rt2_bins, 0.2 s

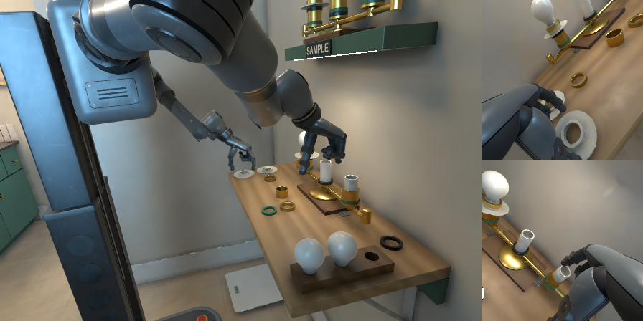R 496 -224 173, 0 0 -100, 100 7 0, 71, tips 17 -13 122, 29 106 124, 6 44 76, -13 40 66. L 421 230 35, 0 -1 -100, -93 36 0, 47, tips 17 -3 123, 27 -90 125, 6 -44 75, -13 -40 66. Base. Camera 124 -769 421, 27 91 -33, 95 -31 -9

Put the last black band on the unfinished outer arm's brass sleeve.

0 128 127 128 130 128 126 77 128 130 129 127 122 130 128 128 128 128 128 128 128 128 128 128 128 128 131 128 128 128 128 128 128 128 128 128 128 128 128 128 128 128
